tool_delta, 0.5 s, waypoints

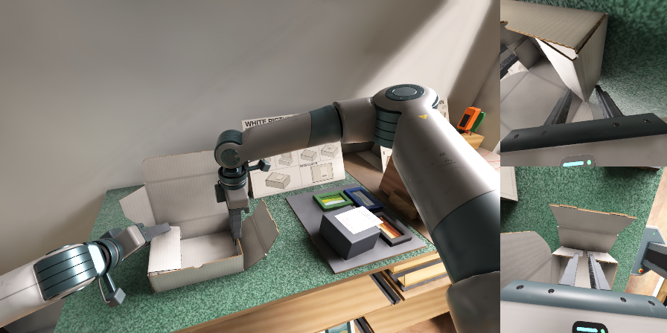R -41 495 452, 0 100 1, 26 1 -96, 24. L -262 504 442, 18 57 80, -79 57 -22, 58. Base. Camera 575, 0 53 85, 100 0 0

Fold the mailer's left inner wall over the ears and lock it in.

R501500511499501499502 L508514510467484539478 B500500500
